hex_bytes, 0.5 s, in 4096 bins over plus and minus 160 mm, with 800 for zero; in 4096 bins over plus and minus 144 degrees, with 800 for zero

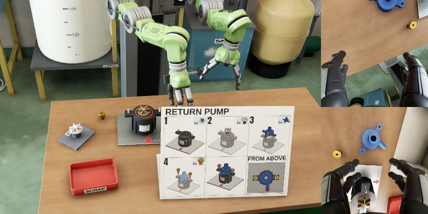R 119 850 990, 14 97 -21, 26 -24 -93, 68, tips 18 -42 146, 18 42 146, -18 42 147, -18 -42 146. L 286 847 1159, -10 99 -6, -96 -8 26, 126, tips 18 74 147, 18 -74 147, -18 -74 147, -18 74 147. Base. Camera 1833, 3 65 76, 100 -5 0

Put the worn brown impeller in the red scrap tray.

4E67EB66A76E895ACC7438008008008008008008008008008008008008027FB802800800800000800800800800800800800800800800800800800800800
